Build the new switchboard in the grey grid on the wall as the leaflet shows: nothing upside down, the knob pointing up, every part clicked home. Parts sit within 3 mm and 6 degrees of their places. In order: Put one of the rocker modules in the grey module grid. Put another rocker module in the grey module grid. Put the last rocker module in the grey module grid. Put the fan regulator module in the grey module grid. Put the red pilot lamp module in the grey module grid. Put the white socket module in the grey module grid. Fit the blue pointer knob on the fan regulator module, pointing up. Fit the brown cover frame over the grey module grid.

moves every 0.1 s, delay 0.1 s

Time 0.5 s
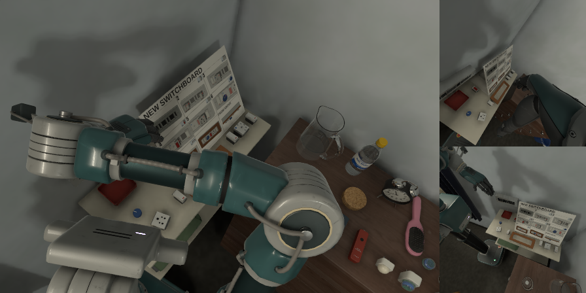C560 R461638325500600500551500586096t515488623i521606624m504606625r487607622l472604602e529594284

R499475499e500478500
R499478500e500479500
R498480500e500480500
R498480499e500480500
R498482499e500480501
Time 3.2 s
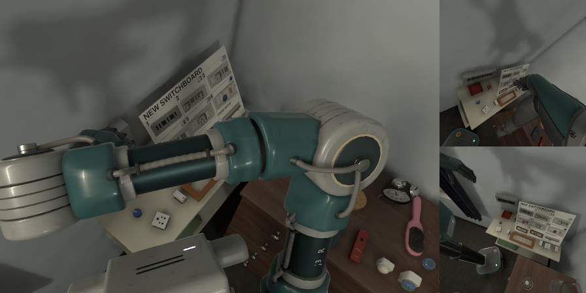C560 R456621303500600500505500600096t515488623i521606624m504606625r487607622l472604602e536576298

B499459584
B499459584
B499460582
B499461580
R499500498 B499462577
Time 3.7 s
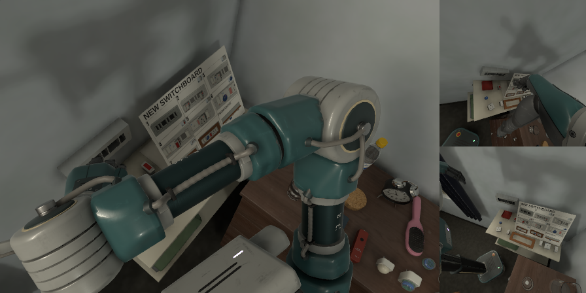C560 R459621288500600500474500597096t515488623i521606624m504606625r487607622l472604602e536576308

B499464574
B499466569
B499469564
B499471558
B499475551
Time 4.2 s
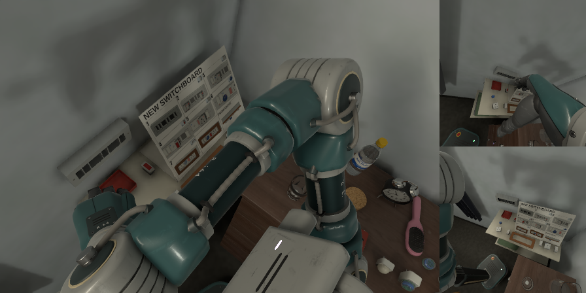C560 R465621277500600500449500586096t515488623i521606624m504606625r487607622l472604602e534576317

B499478544
B499482537
B499486529
B499490521
B499494513
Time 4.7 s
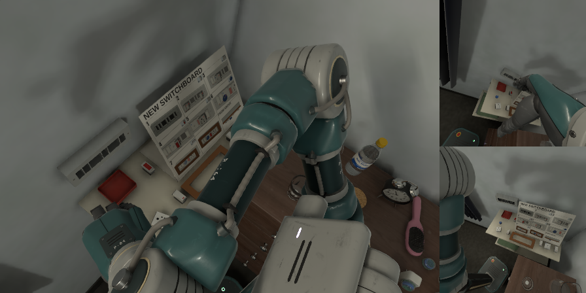C560 R470621272500600500436500577096t515488623i521606624m504606625r487607622l472604602e531576321

hold
hold
hold
hold
hold
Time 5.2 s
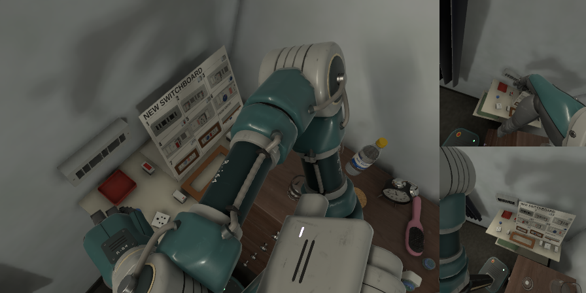C560 R470621270500600500435500576096t515488623i521606624m504606625r487607622l472604602e531576322

hold
Ri499500500m500491500r500498500
Ri497500500m500470494r500475500l501490505
Ri495500500m501447474r501445484l504460505
Ri495500500m502449453r502441459l507438484
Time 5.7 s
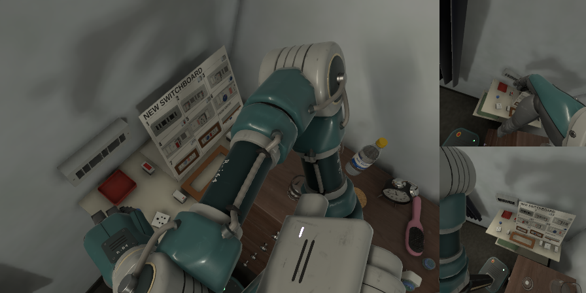C560 R470621270500600500435500576096t515488623i520606624m504594625r487600622l472603603e531576322

Rm502470457r503461446l506448457
Rr501487462l503475456
Rr501498484l500497475
Rm500499498r500500495l500500493
Rr500500498l501500498
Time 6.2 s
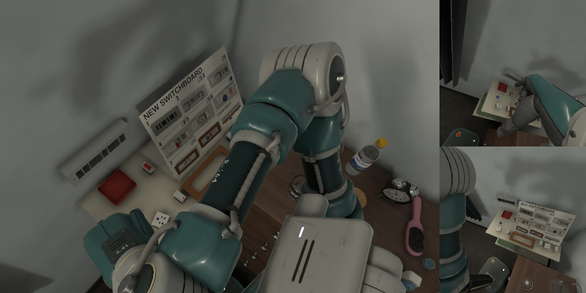C560 R470621270500600500435500576072t515488623i515605624m506544575r490540568l478538564e531576322

Rl501500498
R500500499l501500498
R499500501499499500500
R498500504498497500500l500500498
R497501506497496501500e498511516
R496501509496496501500e497515520
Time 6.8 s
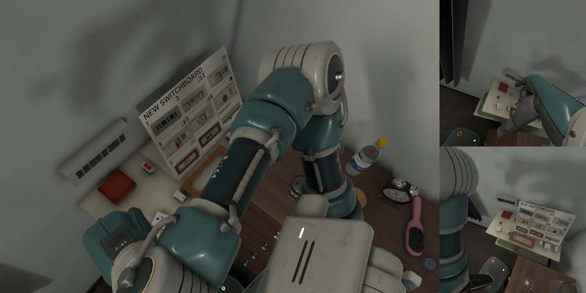C560 R470621271500600499433501574072t515488623i515605624m506543575r490540566l479538561e531577324

R495501511495495501500e497517523
R494502513494494502500l500501500e498520526
R493503516494494502500e499525529
R493505519493494503500e500529530
R492506522493494503500e502533532
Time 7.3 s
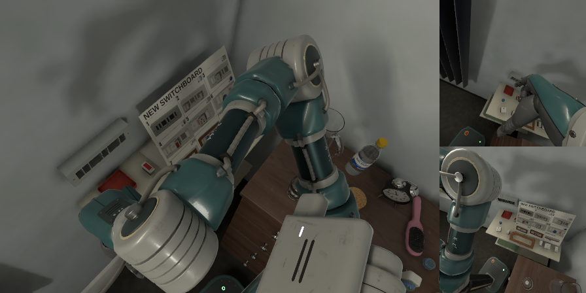C560 R466622278499599489426507567072t515488623i515605624m506543575r490540566l478539560e530587337

R492508525493494504500e503537533
R492511528493494505500e505542533
R492514531493495505500e508546532
R493518534493496505500e511550530
R494521536494497506500e513553527
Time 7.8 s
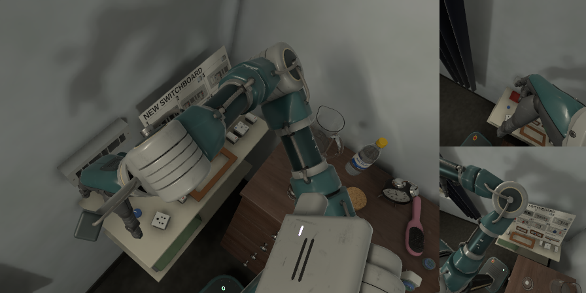C560 R461627292494596474418510557072t515488623i515605624m506543575r490540566l478539560e531607354

R495525538495498506500e517554524
R497529540496499505500e520555520
R501533541497500505500e524557516
R504536541499502505500e528556513
R507539541500503504500e532553508
